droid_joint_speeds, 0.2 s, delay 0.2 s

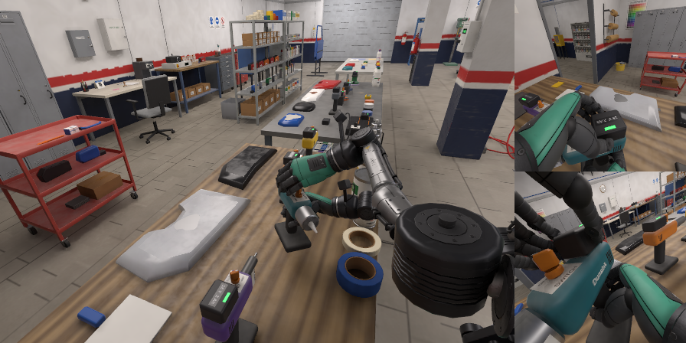R joints 0 1 -2 109 -5 -37 72, 568 -183 1030, 69 53 -50, 66 -75 11, 31, tips 13 20 124, 21 65 125, 3 68 125, -13 67 122, -29 65 109. L joints 84 -10 -89 69 27 -86 132, 563 -192 1154, 47 -38 -80, -75 -64 -14, 46, tips 17 -14 125, 21 -76 125, 3 -75 125, -12 -76 121, -28 -71 109. Torso joints 400. Camera 393 415 1526, 36 -80 -48, -92 -39 -4

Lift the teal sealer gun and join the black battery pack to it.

[0.00, 0.00, 0.00, 0.00, 0.00, 0.00, 0.00, 0.83, 0.000, 0.000, 0.000, 0.000, 0.000, 0.000, 0.000, 0.000, 0.000, 0.000, 0.000, 0.000, 0.000, 0.000, 0.000, -0.05, 0.00, -0.03, -0.02, -0.04, 0.03, 0.02, 0.67, 0.009, 0.002, -0.005, 0.000, 0.000, 0.000, 0.000, 0.000, 0.000, 0.000, 0.000, 0.000, 0.000, 0.000, 0.000, 0.000]
